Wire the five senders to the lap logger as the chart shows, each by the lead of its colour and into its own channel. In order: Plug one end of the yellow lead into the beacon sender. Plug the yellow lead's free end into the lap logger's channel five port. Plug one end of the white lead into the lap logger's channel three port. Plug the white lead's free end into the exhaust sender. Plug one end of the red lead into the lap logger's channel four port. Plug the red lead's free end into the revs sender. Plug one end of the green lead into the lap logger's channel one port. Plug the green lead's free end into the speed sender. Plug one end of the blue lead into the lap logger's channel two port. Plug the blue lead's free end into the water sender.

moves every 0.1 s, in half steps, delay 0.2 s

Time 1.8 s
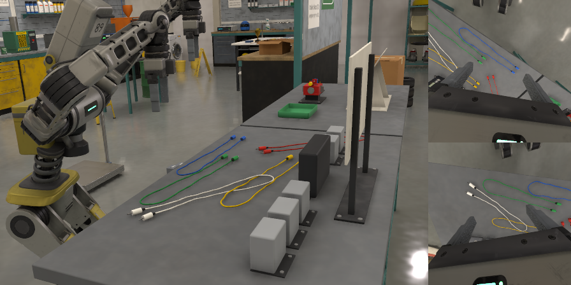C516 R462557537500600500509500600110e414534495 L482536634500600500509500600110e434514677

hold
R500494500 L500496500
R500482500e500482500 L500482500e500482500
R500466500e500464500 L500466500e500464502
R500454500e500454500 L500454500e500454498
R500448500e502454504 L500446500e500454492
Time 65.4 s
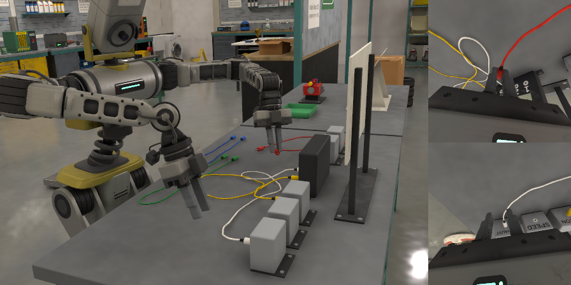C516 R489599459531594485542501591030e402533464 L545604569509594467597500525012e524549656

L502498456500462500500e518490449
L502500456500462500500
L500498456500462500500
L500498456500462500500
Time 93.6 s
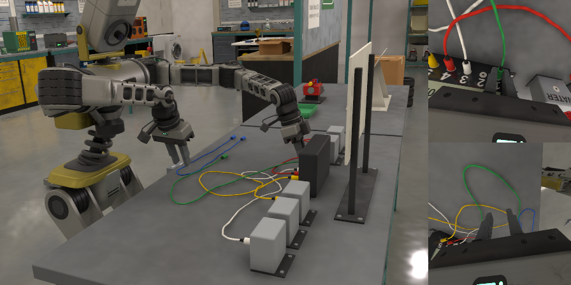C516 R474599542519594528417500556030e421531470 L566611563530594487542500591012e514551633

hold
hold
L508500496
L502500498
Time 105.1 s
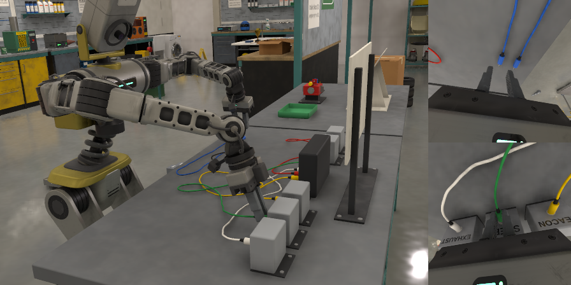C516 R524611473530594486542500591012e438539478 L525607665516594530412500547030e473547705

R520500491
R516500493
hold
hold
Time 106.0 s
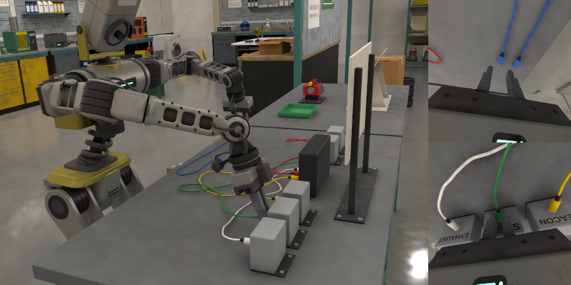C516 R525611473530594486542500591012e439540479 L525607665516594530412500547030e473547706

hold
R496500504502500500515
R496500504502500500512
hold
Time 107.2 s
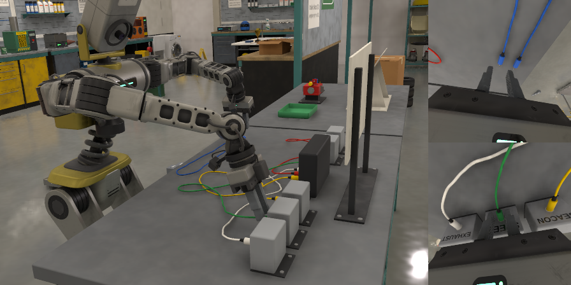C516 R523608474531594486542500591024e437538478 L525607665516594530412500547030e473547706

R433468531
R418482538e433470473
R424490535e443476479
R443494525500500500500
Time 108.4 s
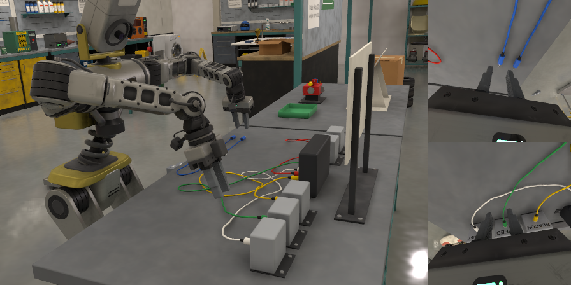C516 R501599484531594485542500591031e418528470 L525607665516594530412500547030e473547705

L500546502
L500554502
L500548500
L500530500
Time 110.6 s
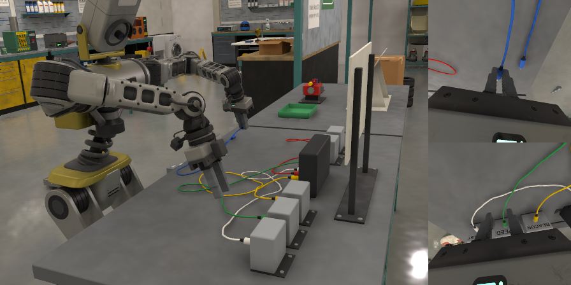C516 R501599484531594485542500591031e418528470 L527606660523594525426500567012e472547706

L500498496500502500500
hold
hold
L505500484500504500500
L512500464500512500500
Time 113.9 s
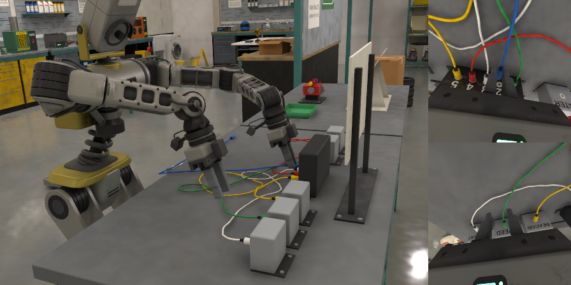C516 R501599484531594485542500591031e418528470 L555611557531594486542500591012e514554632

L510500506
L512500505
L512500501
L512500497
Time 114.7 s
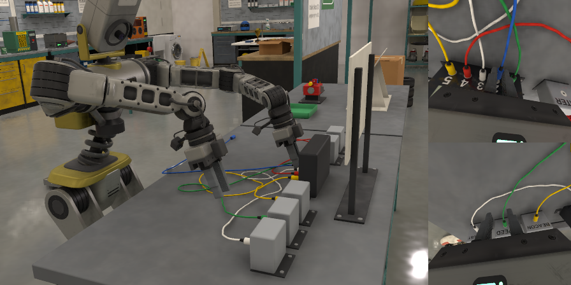C516 R501599484531594485542500591031e418528470 L560611557531594486542500591012e514554631

L516500493
L518500493
L520500493
L520500493
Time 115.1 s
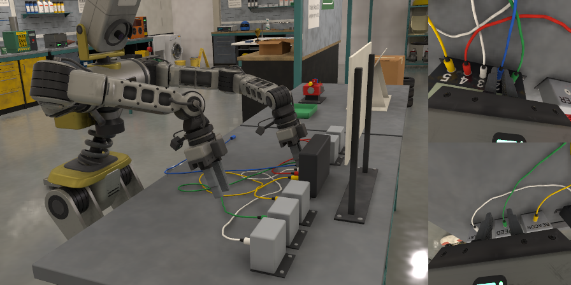C516 R501599484531594485542500591031e418528470 L562611556530594486542500591012e514555628

L516500495
hold
hold
L510500498
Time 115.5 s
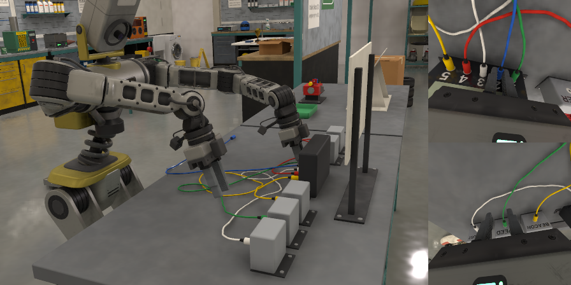C516 R501599484531594485542500591031e418528470 L563611556529595487542500591012e513555626

L504500500
L500500502
L498500502
hold
L498500502
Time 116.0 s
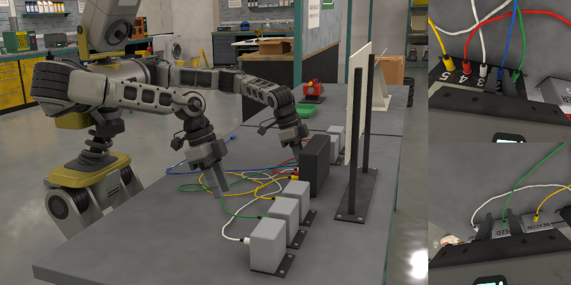C516 R501599484531594485542500591031e418528470 L563611556531594486542500591012e514555628

hold
hold
L498500502500500500514
L498500502500500500512
hold
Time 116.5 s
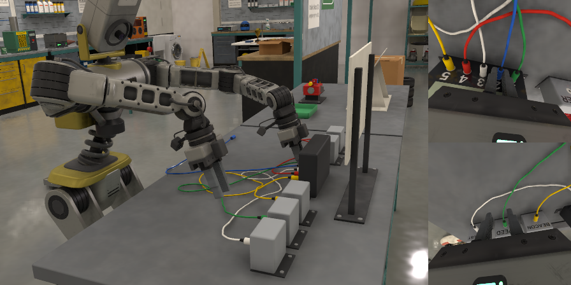C516 R501599484531594485542500591031e418528470 L563611556531594485542500591012e514555628

hold
hold
hold
L492482504
L484464509500498500500
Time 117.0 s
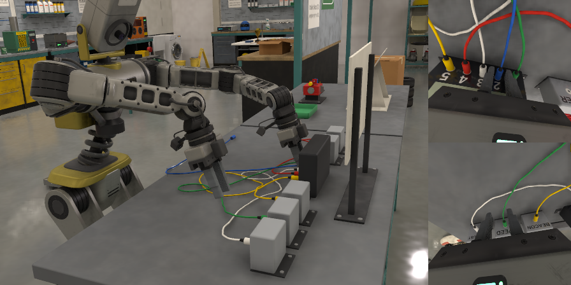C516 R501599484531594485542500591031e418528470 L563611556531594486542500591024e514555628

L477454523500494500500e507472528
L470458537500490500504
L467474563500480502500
L466492583500468502500
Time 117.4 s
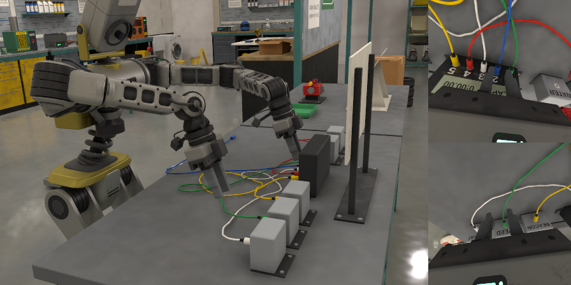C516 R501599484531594485542500591031e418528470 L558603561532594487538500592026e515550635

L466502595500462500500
L464504600502462500500
L463502602502462502500e484492579
L464502600500462502500
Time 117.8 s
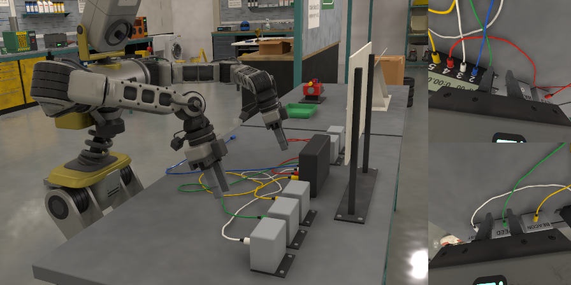C516 R501599484531594485542500591031e418528470 L551602577534594494517500599028e514550648

L462504600500462500503
L461504602502460502500
L464502600502460502496
L462502600500462500497
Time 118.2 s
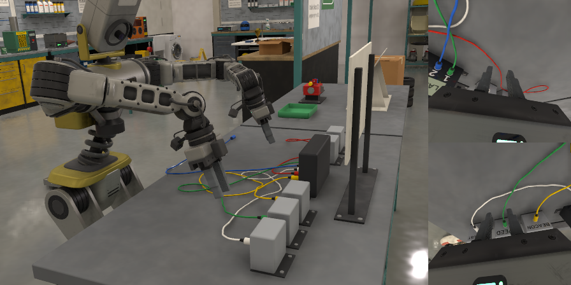C516 R501599484531594485542500591031e418528470 L543602599535594504489500599031e510549666

L462502600500462500500
L462502600500460502500
L462502600502460502500
L460502600502462500500
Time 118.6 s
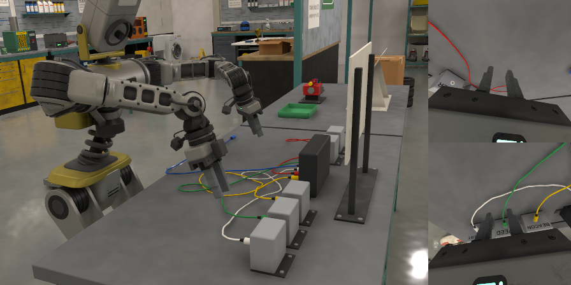C516 R501599484531594485542500591031e418528470 L534602624531594514457501590028e498549686

L460502600500462500504
L462502598500462502500
L462502598500462502500
L460502596502462500500
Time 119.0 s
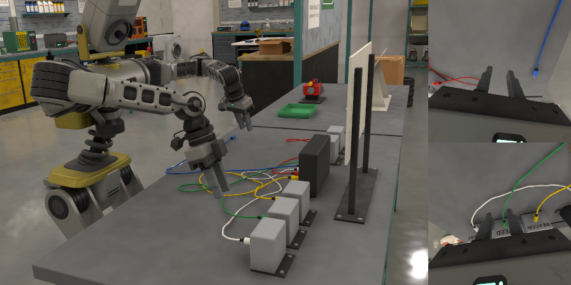C516 R501599484531594485542500591031e418528470 L526602643527594522436501577032e487549697

L462506590502464500500
L468510581500470500500
L477518559500478500503e449498520
L485524533500486500500e471502511
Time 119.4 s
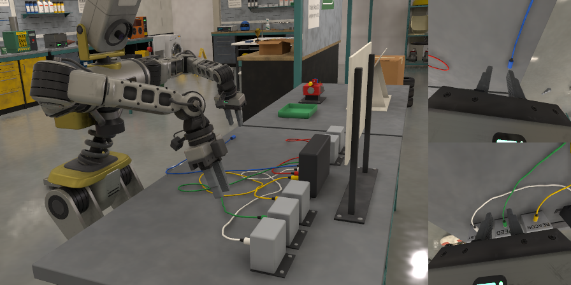C516 R501599484531594485542500591031e418528470 L518603663520594528417500556032e469546707

L493518514500494502496e490502504
hold
L500500500502500500500
hold
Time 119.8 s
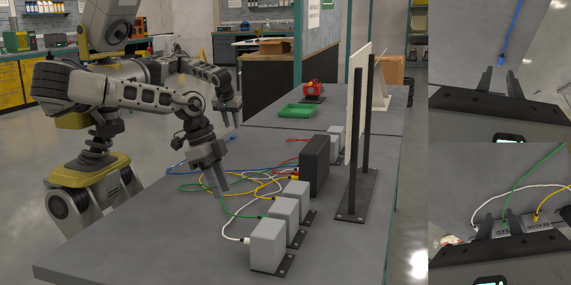C516 R501599484531594485542500591031e418528470 L515607670516594529413500549031e462546710

L500500500
hold
hold
L500524502
L502546504500498500500
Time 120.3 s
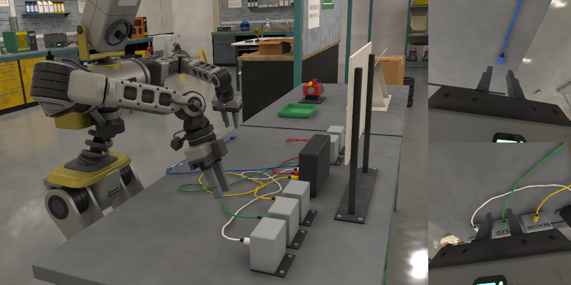C516 R501599484531594485542500591031e418528470 L515607670517594530413500549031e462546710

L502552504
L500548500498498500500
L500532500
L500512500
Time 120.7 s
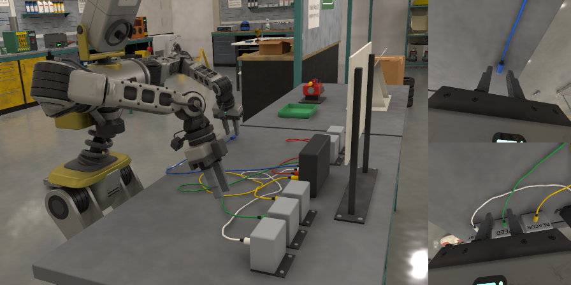C516 R501599484531594485542500591031e418528470 L515616671516594530412500548031e463546709

hold
hold
L500500500500500500469
hold
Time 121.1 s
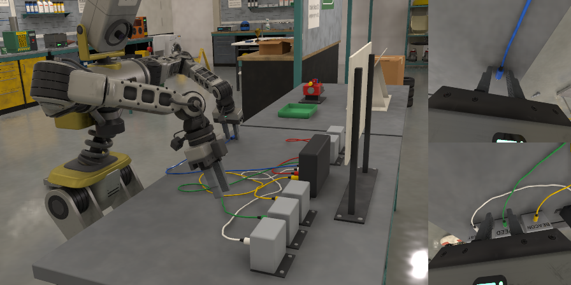C516 R501599484531594485542500591031e418528470 L515619670516594530412500547031e464546709

hold
hold
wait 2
L500488500500504500500
L502472500500510500500
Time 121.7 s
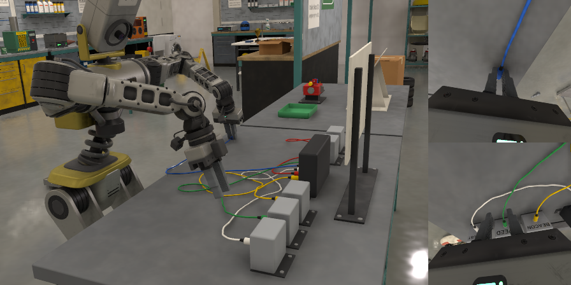C516 R501599484531594485542500591031e418528470 L515619670516594530412500547012e464546709

L504456496500518500500
L508448492500524500500
L515454485502526500500
L519466477502526500500
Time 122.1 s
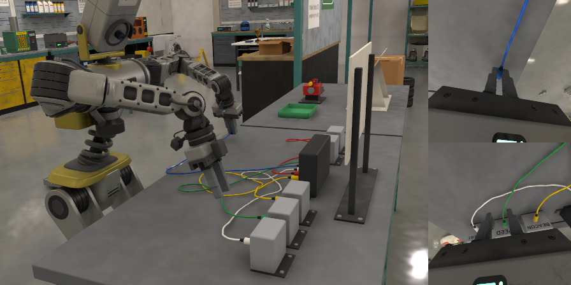C516 R501599484531594485542500591031e418528470 L516611670520594527419500558012e461545710

L519478477500522500500
L515486485500516500500
L506492492500508500500
hold
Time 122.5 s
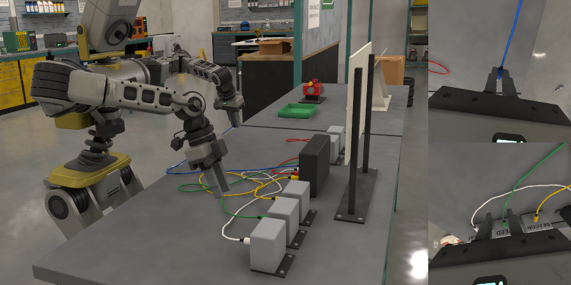C516 R501599484531594485542500591031e418528470 L519605666524594525428500570012e463545709

L500500500
hold
L502500498500502500500
L511500488500506500500
L521500475500512500500
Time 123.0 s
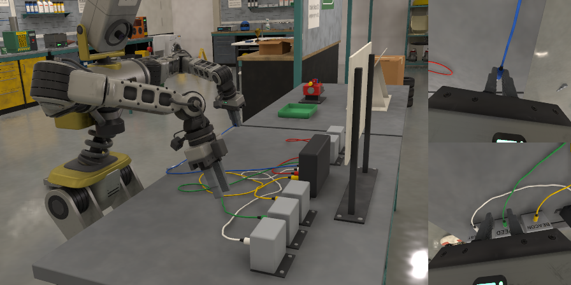C516 R501599484531594485542500591031e418528470 L520605665524594524430500572012e464546709

L536500456500522500500
L549498440500530500500
L557498430500534500500
L561498427498536500500
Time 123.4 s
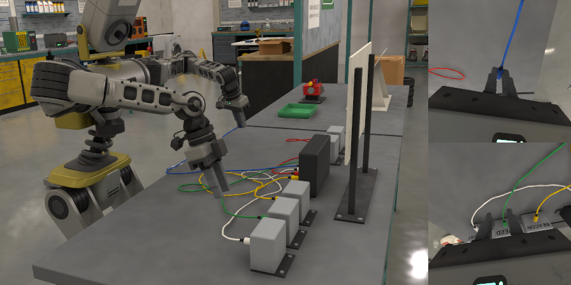C516 R501599484531594485542500591031e418528470 L527605656528594520442499581012e473547705

L561498425498538498500
L561496425500538498500e562502455
L561496423500538500500e560496453
L561496423500538500500
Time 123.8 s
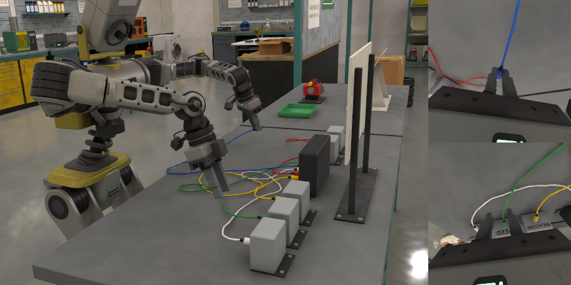C516 R501599484531594485542500591031e418528470 L539604642532594512464500593012e484549699

L561498425500538498500
L559498425498536498500
L559498425498536500500
L559498425500538500500
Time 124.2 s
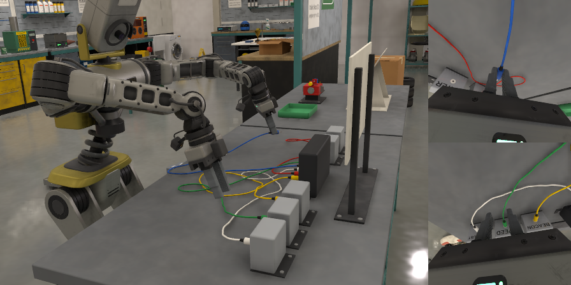C516 R501599484531594485542500591031e418528470 L552604625534594503491499600012e497549687

L559498425500538498500
L559500427500538498500e533498437
L553512436498536500500
L546526450498532500500
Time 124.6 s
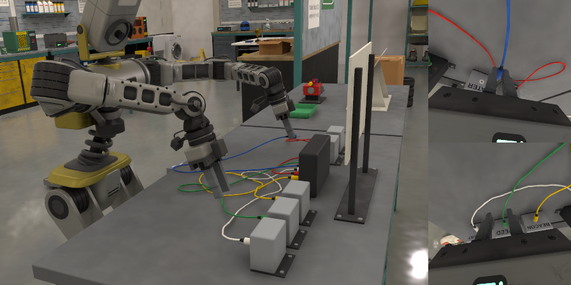C516 R501599484531594485542500591031e418528470 L566603608533594494520500598012e506550674

L531538471500524498500
L519536487500514498500
L508522498500506500500
L502506500500502500500
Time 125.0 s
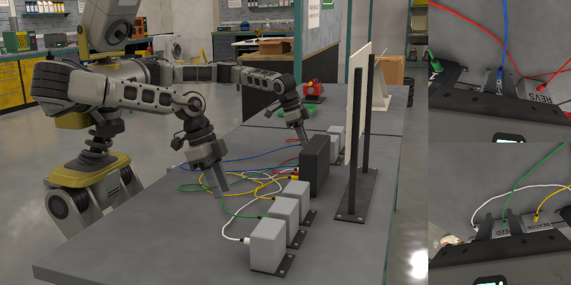C516 R501599484531594485542500591031e418528470 L575610599531594486541500591012e511553662

hold
hold
hold
hold
L504500504
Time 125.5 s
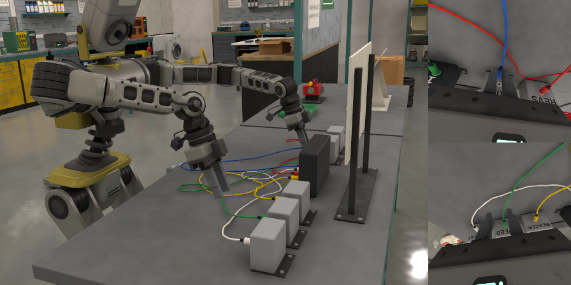C516 R501599484531594485542500591031e418528470 L575611599531594486542500591012e511553661

L508502508
L510502506
L512500503
L512498499
L512500497
